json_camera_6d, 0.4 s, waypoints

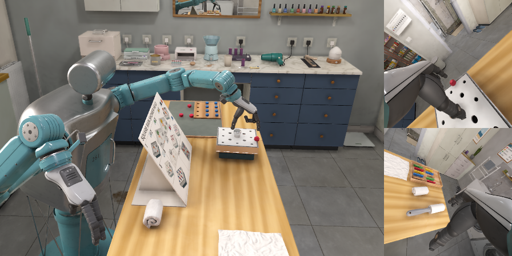R -234 208 741, -1 90 44, 71 32 -63, 96, tips 15 -12 123, 21 106 124, 4 106 125. L 228 -2 1422, -2 90 44, -100 -5 6, 65, tips 15 8 124, 15 -100 125, 6 -44 74. Base. Camera 1588, 1 -90 -44
{"right": {"position": [-0.234, 0.208, 0.741], "rotation": [0.709, -0.303, 0.637, 0.705, 0.319, -0.633], "gripper": 0.096, "thumb": [0.015, -0.012, 0.123], "index": [0.021, 0.106, 0.124], "middle": [0.004, 0.106, 0.125]}, "left": {"position": [0.228, -0.002, 1.422], "rotation": [-0.078, 0.439, -0.895, -0.997, -0.053, 0.060], "gripper": 0.065, "thumb": [0.015, 0.008, 0.124], "index": [0.015, -0.100, 0.125], "middle": [0.006, -0.044, 0.074]}, "base": [0.000, 0.000, 0.000]}

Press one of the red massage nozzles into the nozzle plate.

{"right": {"position": [-0.234, 0.208, 0.741], "rotation": [0.709, -0.303, 0.637, 0.705, 0.319, -0.633], "gripper": 0.096, "thumb": [0.015, -0.012, 0.123], "index": [0.021, 0.106, 0.124], "middle": [0.004, 0.106, 0.125]}, "left": {"position": [0.243, -0.009, 1.422], "rotation": [-0.078, 0.438, -0.895, -0.997, -0.053, 0.061], "gripper": 0.035, "thumb": [0.015, -0.013, 0.125], "index": [0.016, -0.076, 0.125], "middle": [0.006, -0.044, 0.075]}, "base": [0.000, 0.000, 0.000]}
